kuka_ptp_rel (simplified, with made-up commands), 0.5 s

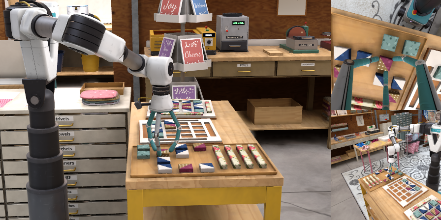R joints 92 48 -117 120 77 -67 -7, 490 -185 29, 0 0 -100, 15 99 0, 49, tips 0 -31 199, 26 15 199, -28 16 200. Torso joints 405. Base. Camera 659 -1818 605, -9 96 -25, 100 9 -1

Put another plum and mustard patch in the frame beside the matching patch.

PTP_REL {A1 2.59, A2 -2.35, A3 2.95, A4 1.25, A5 3.83, A6 -3.69, A7 2.28}
GRIP(34.3)
